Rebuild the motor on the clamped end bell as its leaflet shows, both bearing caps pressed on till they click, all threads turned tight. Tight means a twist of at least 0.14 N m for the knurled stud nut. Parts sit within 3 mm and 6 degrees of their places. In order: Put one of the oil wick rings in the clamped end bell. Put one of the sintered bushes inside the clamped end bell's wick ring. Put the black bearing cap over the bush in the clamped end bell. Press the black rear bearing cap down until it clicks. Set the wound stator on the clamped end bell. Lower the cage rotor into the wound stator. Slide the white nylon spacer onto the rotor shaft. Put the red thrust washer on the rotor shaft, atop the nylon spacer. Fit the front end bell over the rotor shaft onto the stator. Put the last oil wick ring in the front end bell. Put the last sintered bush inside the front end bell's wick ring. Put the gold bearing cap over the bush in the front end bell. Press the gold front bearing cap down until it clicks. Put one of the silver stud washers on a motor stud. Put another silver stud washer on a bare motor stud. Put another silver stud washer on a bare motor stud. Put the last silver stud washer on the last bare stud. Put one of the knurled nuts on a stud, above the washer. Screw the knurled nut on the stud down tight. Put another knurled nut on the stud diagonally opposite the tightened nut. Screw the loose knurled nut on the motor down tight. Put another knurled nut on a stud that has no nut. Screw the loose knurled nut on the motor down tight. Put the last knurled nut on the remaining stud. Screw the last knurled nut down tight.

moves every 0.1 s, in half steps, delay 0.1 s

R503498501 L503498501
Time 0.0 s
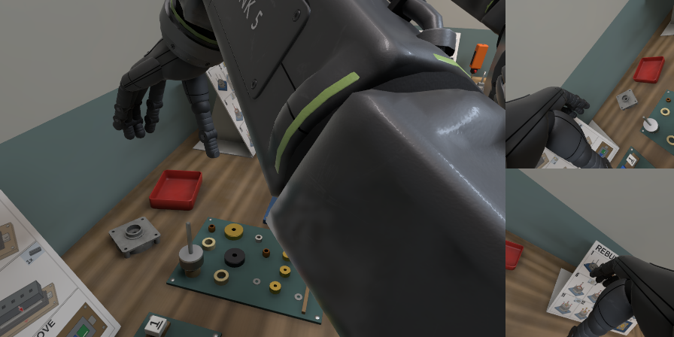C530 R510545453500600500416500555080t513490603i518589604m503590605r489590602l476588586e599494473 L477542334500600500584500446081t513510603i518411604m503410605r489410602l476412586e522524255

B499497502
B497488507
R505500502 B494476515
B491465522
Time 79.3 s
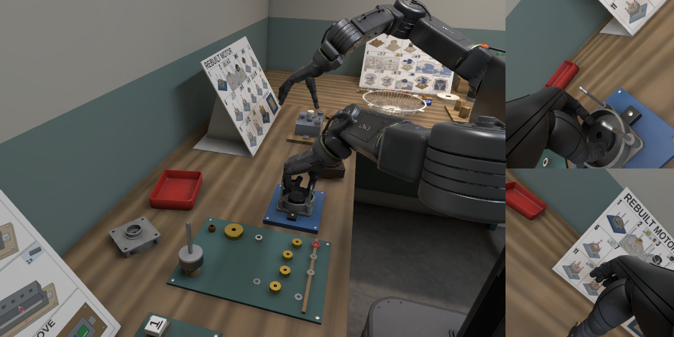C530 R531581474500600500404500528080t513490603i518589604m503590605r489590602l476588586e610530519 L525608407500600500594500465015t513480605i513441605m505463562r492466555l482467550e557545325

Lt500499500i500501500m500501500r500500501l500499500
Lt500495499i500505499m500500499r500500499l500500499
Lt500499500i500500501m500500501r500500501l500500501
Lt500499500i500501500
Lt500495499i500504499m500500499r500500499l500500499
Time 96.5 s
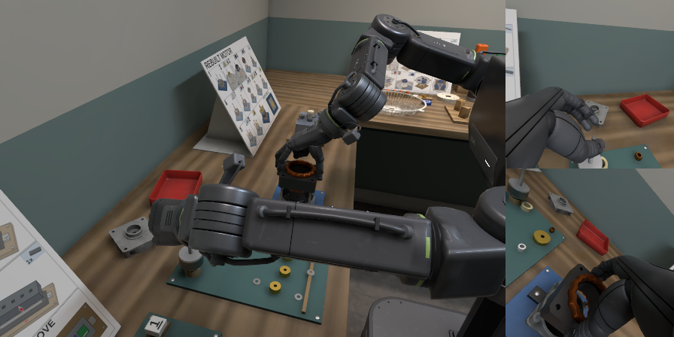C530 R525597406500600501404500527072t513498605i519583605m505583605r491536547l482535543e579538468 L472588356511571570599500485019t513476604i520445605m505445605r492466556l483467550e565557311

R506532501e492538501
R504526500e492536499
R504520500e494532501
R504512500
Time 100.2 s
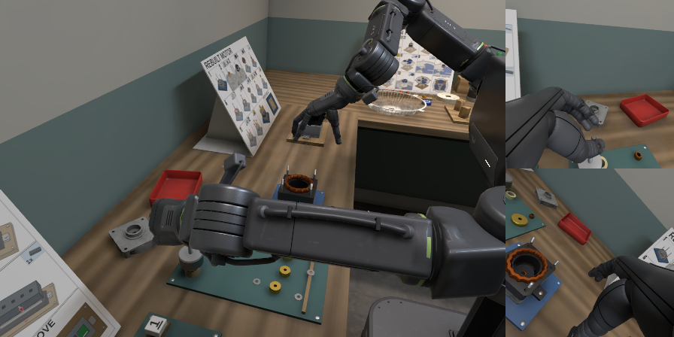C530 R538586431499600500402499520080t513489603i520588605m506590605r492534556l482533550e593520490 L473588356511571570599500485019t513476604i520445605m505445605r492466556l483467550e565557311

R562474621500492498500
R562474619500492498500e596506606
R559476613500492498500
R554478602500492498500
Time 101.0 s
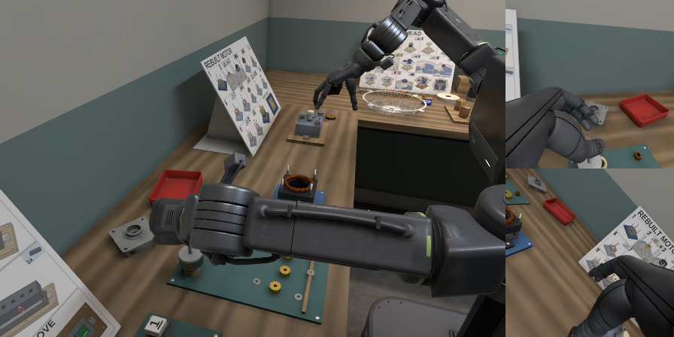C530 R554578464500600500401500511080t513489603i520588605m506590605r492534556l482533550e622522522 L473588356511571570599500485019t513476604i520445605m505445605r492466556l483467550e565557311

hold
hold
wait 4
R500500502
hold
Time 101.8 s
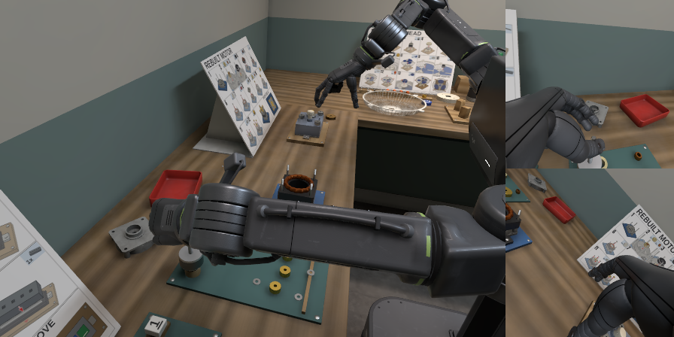C530 R555578466500600500401500510080t513489603i520588605m506590605r492534556l482533550e624524524 L473588356511571570599500485019t513476604i520445605m505445605r492466556l483467550e565557311

hold
hold
hold
L504506502
L504516502
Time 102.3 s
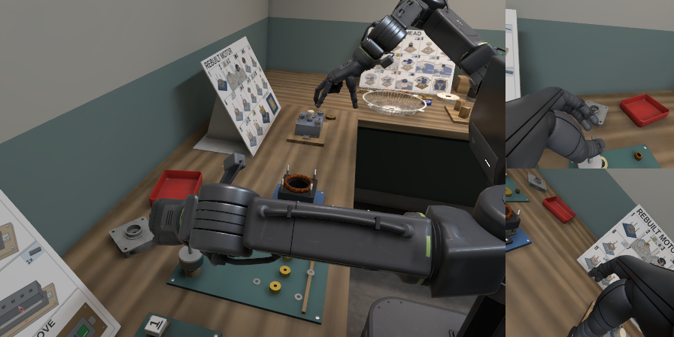C530 R555578466500600500401500510080t513489603i520588605m506590605r492534556l482533550e624524524 L473588356511571570599500485019t513476604i520445605m505445605r492466556l483467550e565557311

L504524502
L502528502
L502524502
L502520502
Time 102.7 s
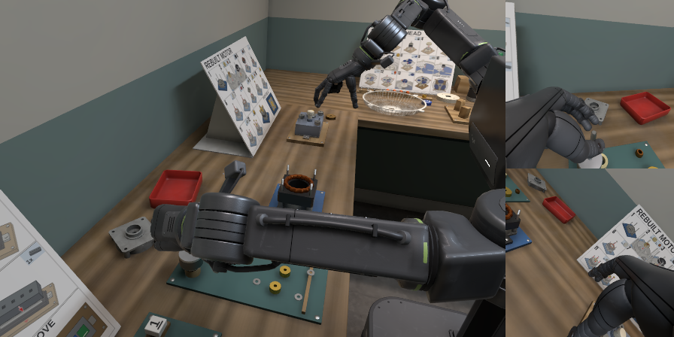C530 R555578466500600500401500510080t513489603i520588605m506590605r492534556l482533550e624524524 L473591356511571570599500485019t513476604i520445605m505445605r492466556l483467550e565559311

hold
hold
hold
Lt500498500i500503500m500503500
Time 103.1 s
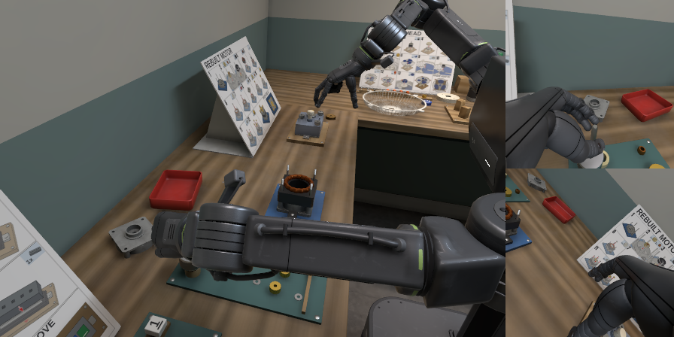C530 R555578466500600500401500510080t513489603i520588605m506590605r492534556l482533550e624524524 L473594356511571570599500485019t513476604i520445605m505445605r492466556l483467550e565560311

Lt500496500i500505500m500505500
hold
L504498500t500497500i500505500m500505500
Lt500497500i500505500m500505500
Lt500497500i500505500m500505500
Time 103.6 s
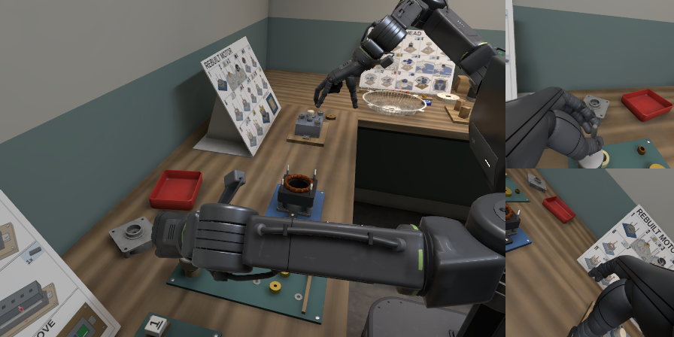C530 R555578466500600500401500510080t513489603i520588605m506590605r492534556l482533550e624524524 L473594356511571570599500485010t513473604i520450605m505450605r492466556l483467550e565560311

Li500506500m500505500
Li500506500m500501500
Lt500497499i499502499m500502499r500500499l500500499
Lt501492497i499502498m499504497r500500498l500500498
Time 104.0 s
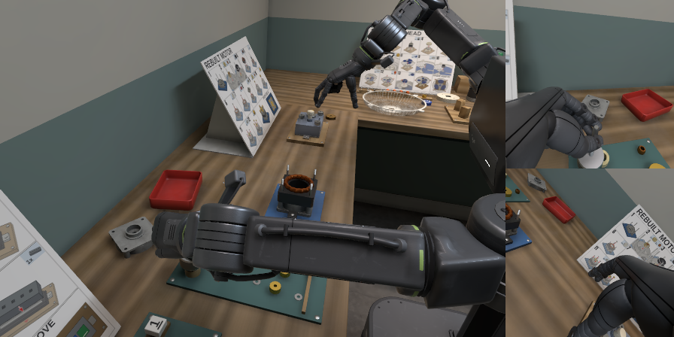C530 R555578466500600500401500510080t513489603i520588605m506590605r492534556l482533550e624524524 L473594356511571570599500485004t513472604i520456606m506454606r492466556l483467550e565560311

Lt501491497r500500497
Lt501494498i500500499m499503498l500500498
Lt500494499i500502500m500505499r500500498l500500498
Lr500500498
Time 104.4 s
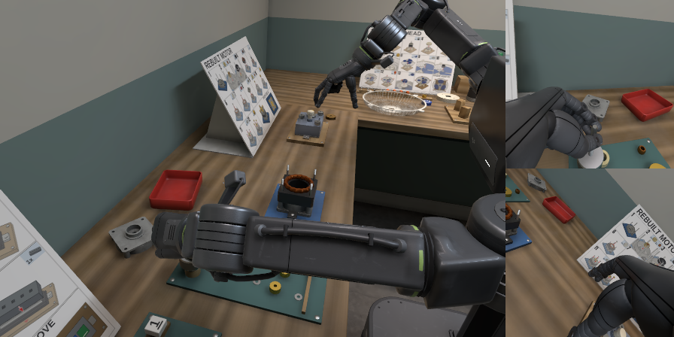C530 R555578466500600500401500510080t513489603i520588605m506590605r492534556l482533550e624524524 L473594356511571570599500485002t513470604i520456605m505454605r492466553l482467548e565560311

Li499503499m500505498r500500498l501500498
hold
Li499502499r500500498l500500498
hold
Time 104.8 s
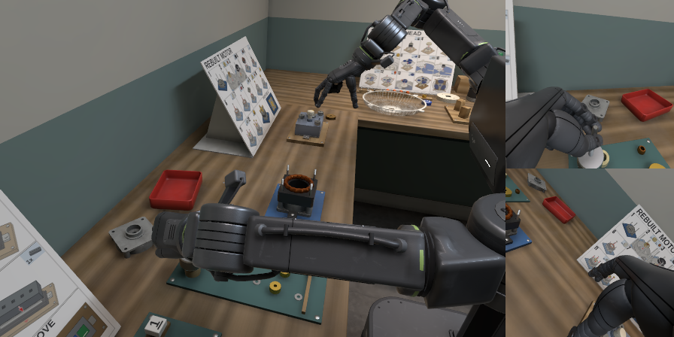C530 R555578466500600500401500510080t513489603i520588605m506590605r492534556l482533550e624524524 L473594356511571570599500485002t513470604i519457605m505454605r492466551l483467546e565560311

L502496502
hold
L502494502i500501499r500499499l500499499
L504490500
L504482500
R504498500 L504480500t501493498r500499499l500499499
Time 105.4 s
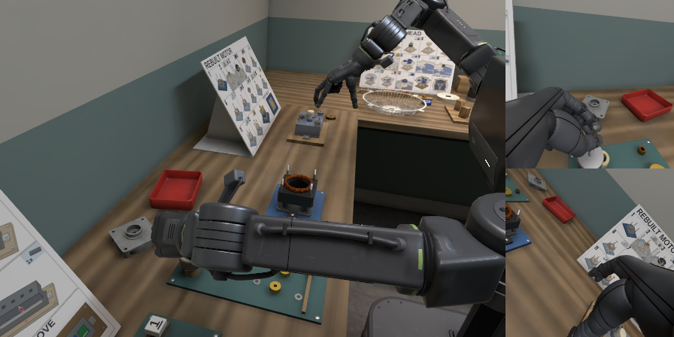C530 R554578466500600500401500510080t513489603i520588605m506590605r492534556l482533550e624524524 L473594356511571570599500485002t512470604i520456605m505454605r492466549l482466544e565560311

Lt501491497i499502500m500505498
Li499503499
Lt501490496m500506497r499499499
hold
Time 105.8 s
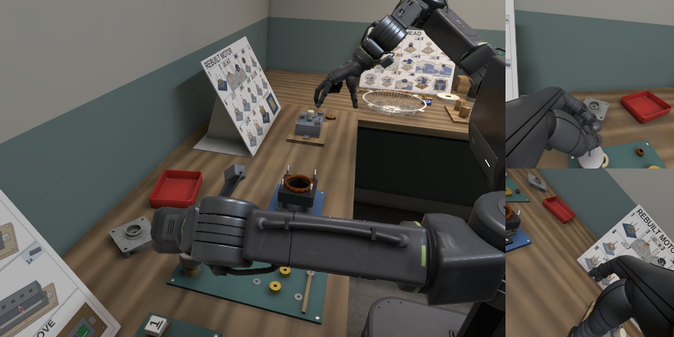C530 R555578466500600500401500510080t513489603i520588605m506590605r492534556l482533550e624524524 L473592356511571570599500485002t512470604i519456605m505454605r492465548l482465543e565559311

hold
L504486500t501491497m499506497
L504476500
L504460502i500502499
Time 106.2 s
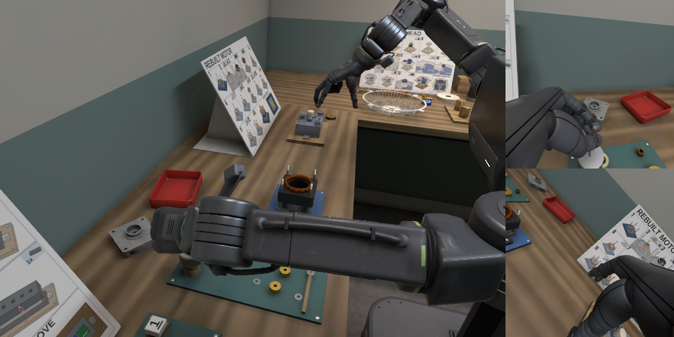C530 R555578466500600500401500510080t513489603i520588605m506590605r492534556l482533550e624524524 L473592356511571570599500485002t512470604i519456605m506454605r491464548l482465543e565559311

L506448505
L520438518i500501500
L540434536
L563440557e532468467
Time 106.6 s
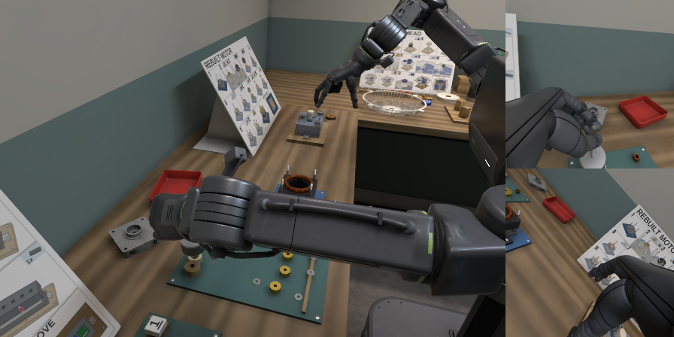C530 R555578466500600500401500510080t513489603i520588605m506590605r492534556l482533550e624524524 L473585357511571570599500485002t512470604i520456605m505455605r491464548l482465543e566557310

L579450570t501492497
L586460579
L590468582
L592470584
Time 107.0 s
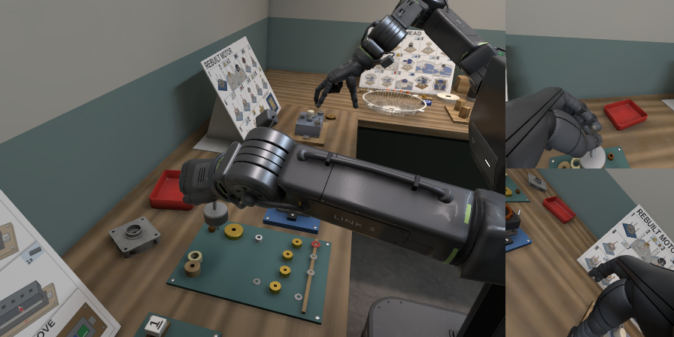C530 R555578466500600500401500510080t513489603i520588605m506590605r492534556l482533550e624524524 L484576367510571570599500485002t512470604i520456605m505455605r491464548l482465543e572552304

L592472584
L592472586
L592470586
L592470586e504480500
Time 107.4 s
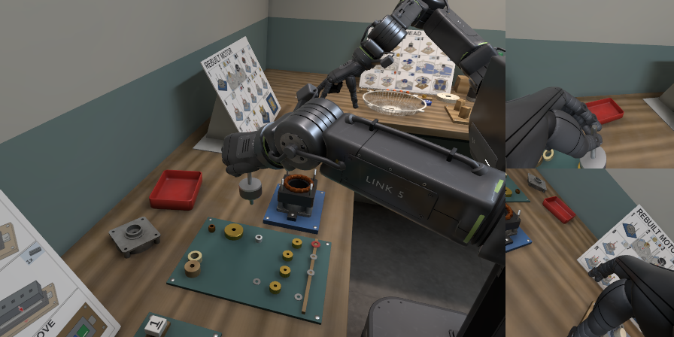C530 R555578466500600500401500510080t513489603i520588605m506590605r492534556l482533550e624524524 L499572381510571570599500486002t513469604i520456605m505455605r491464548l482465543e577551301

L592472586e500476504
L594476584e493476511
L590482582e489478513
L577498570e487486513
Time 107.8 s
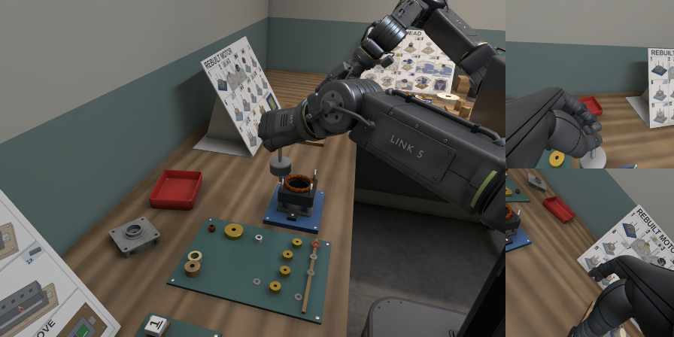C530 R555578466500600500401500510080t513489603i520588605m506590605r492534556l482533550e624524524 L513568395510571570599500485002t513469604i520456605m505455605r491464548l482465543e577547301

L559516552e487494513
L537530532e491500507
L518534516
L508530505
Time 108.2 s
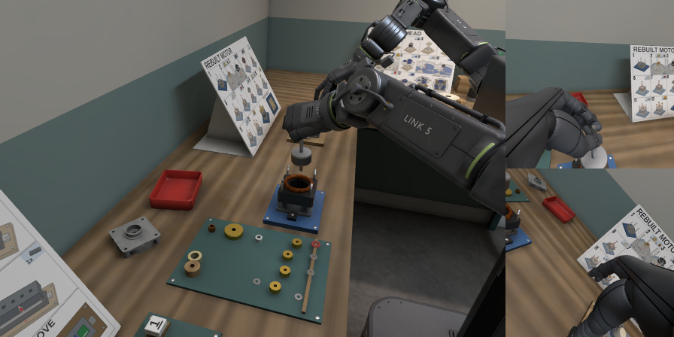C530 R555578466500600500401500510080t513489603i520588605m506590605r492534556l482533550e624524524 L524570404510571570599500485002t513469604i520456605m505455605r491464548l482465543e575546302

L504524500
hold
hold
hold
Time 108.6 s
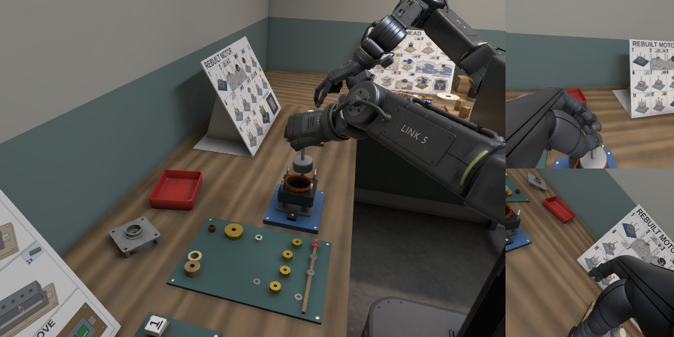C530 R555578466500600500401500510080t513489603i520588605m506590605r492534556l482533550e624524524 L524574405511571570599500485002t513469604i520456605m505455605r491464548l482465543e575547302

hold
L502498500
hold
hold
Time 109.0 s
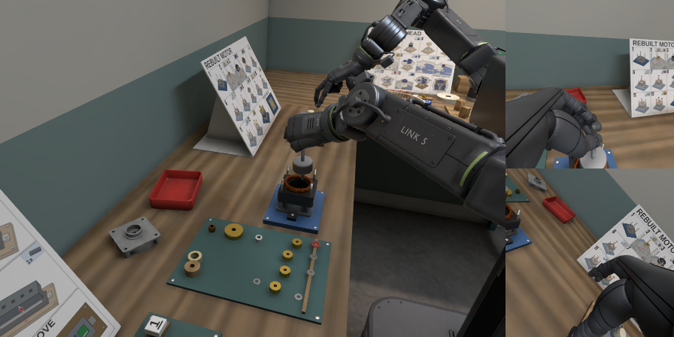C530 R555578466500600500401500510080t513489603i520588605m506590605r492534556l482533550e624524524 L524575405511571570599500485002t513469604i520456605m505455605r491464548l482465543e575547302

L502500498
hold
hold
hold
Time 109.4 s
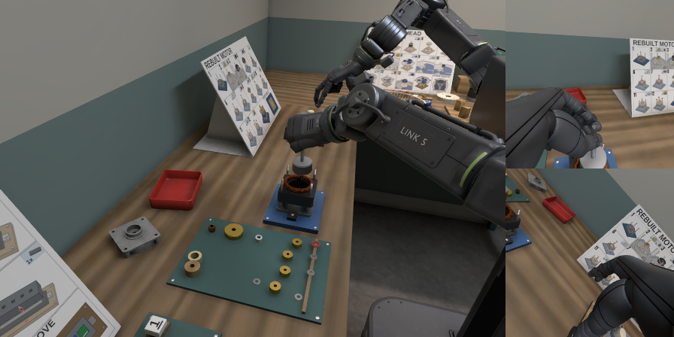C530 R555578466500600500401500510080t513489603i520588605m506590605r492534556l482533550e624524524 L524575405511571570599500485002t513469604i520456605m505455605r491464548l482465543e575547302

hold
L504502502495500506500
L504508502493500513500
L506518505488500519500
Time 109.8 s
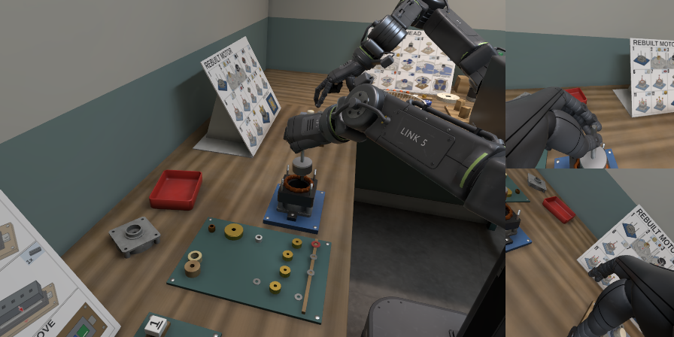C530 R555578466500600500401500510080t513489603i520588605m506590605r492534556l482533550e624524524 L524575405510571569599501485002t513469604i520456605m505455605r491464548l482465543e575547302

L506524505488500519500
L505528507490500515500
L506528505495500510500
L506522505
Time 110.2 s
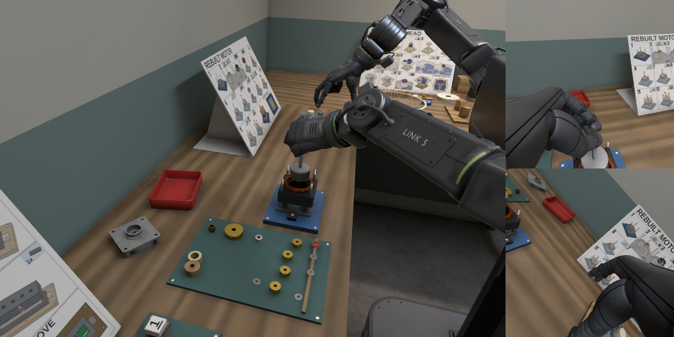C530 R555578466500600500401500510080t513489603i520588605m506590605r492534556l482533550e624524524 L524579405503576565598509485002t513469604i520456605m505455605r491464548l482465543e574548303

L504518502
hold
hold
Lt499492498
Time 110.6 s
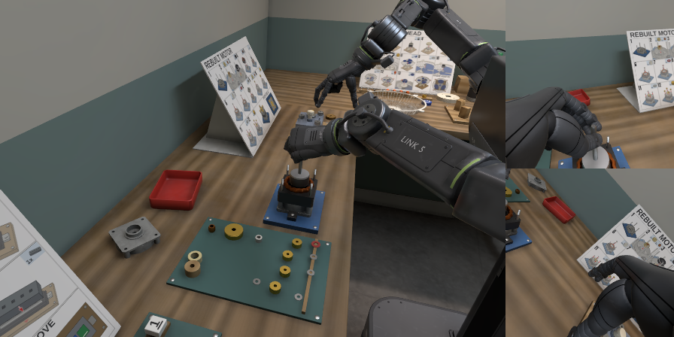C530 R555578466500600500401500510080t513489603i520588605m506590605r492534556l482533550e624524524 L524583406501577564598511484002t513469604i520456605m505455605r491464548l482465543e574549303

L504498500
hold
hold
L502500500
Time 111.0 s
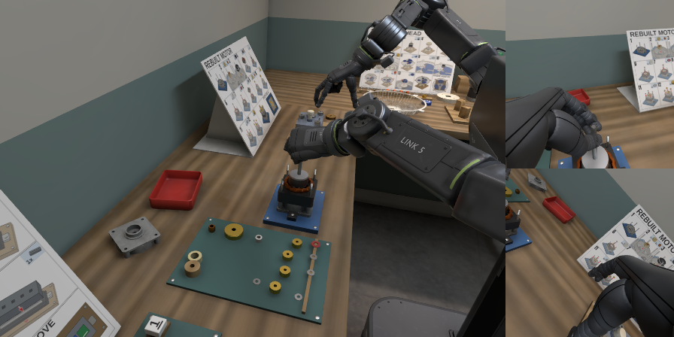C530 R555578466500600500401500510080t513489603i520588605m506590605r492534556l482533550e624524524 L525583406501577564598511484002t512469604i520456605m505455605r491464548l482465543e573549303

L502504500
L500506500
L502506500
L502504500
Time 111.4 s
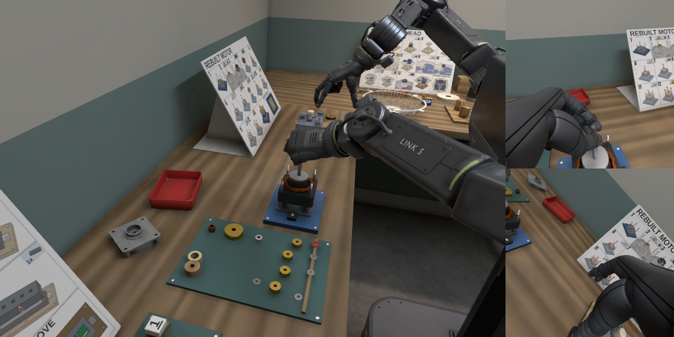C530 R555578466500600500401500510080t513489603i520588605m506590605r492534556l482533550e624524524 L524584406501577564598511484002t512469604i520456605m505455605r491464548l482465543e573550303

L502504500
L502504500
hold
hold
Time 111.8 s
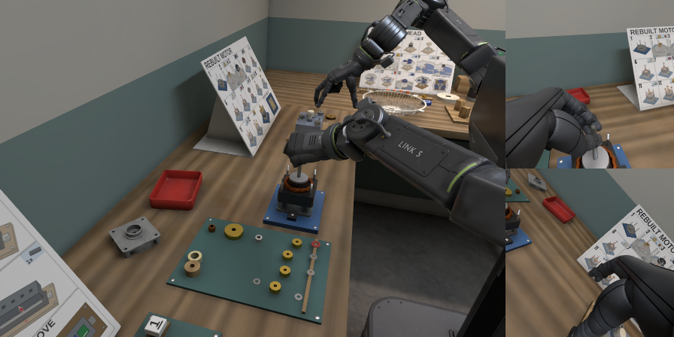C530 R555578466500600500401500510080t513489603i520588605m506590605r492534556l482533550e624524524 L524585406501577564598511484002t512469604i520456605m505455605r491464548l482465543e573550303

hold
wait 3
L502500498
L502502498
L502504498
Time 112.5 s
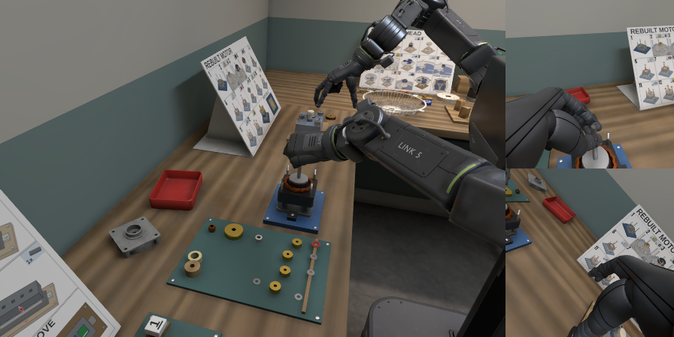C530 R555578466500600500401500510080t513489603i520588605m506590605r492534556l482533550e624524524 L524586406501577564598511484002t512469604i520456605m505455605r491464548l482465543e573550303

L502506500
hold
hold
hold
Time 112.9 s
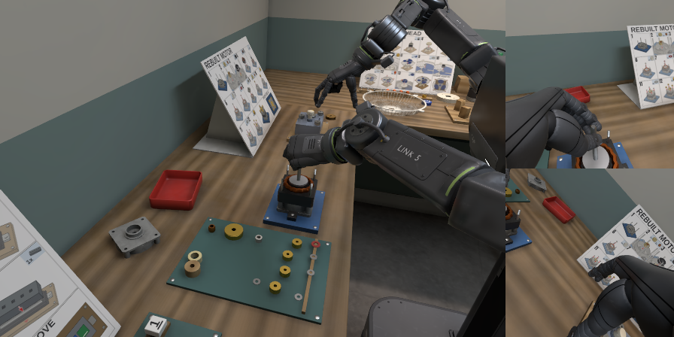C530 R555578466500600500401500510080t513489603i520588605m506590605r492534556l482533550e624524524 L524587406501577564598511484002t512469604i520456605m505455605r491464548l482465543e573551303

hold
L504500500t501491497
L504502500
L506506501
L506506501
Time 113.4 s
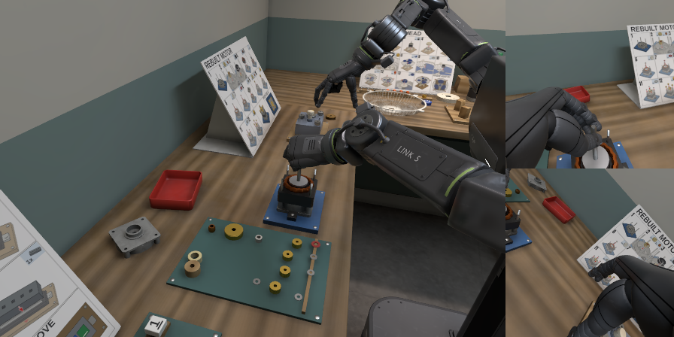C530 R555578466500600500401500510080t513489603i520588605m506590605r492534556l482533550e624524524 L524588406501577564598511484001t513469604i520456605m505455605r491464548l482465543e573551303

L504508500
L504508500
L504508500
L504506500t500494498m500505498
